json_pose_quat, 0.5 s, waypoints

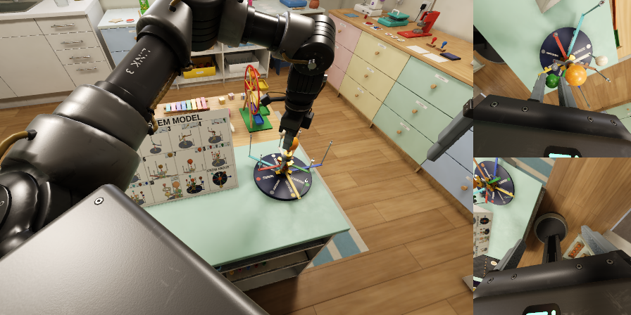R 441 -120 471, 0 0 -100, 0 -100 0, 110. L 576 189 242, -1 0 -100, 99 14 -1, 24. Base. Head 36 48. Camera 114 46 682, 54 39 -74, 59 -81 0
{"right": {"position": [0.441, -0.120, 0.471], "rotation": [0.000, 1.000, 0.000, 0.000], "gripper": 0.110}, "left": {"position": [0.576, 0.189, 0.242], "rotation": [0.003, -0.655, -0.756, 0.004], "gripper": 0.024}, "base": [0.000, 0.000, 0.000], "head": [0.629, 0.839]}

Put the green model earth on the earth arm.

{"left": {"position": [0.641, 0.116, 0.208], "rotation": [-0.001, -0.655, -0.756, 0.002], "gripper": 0.014}}
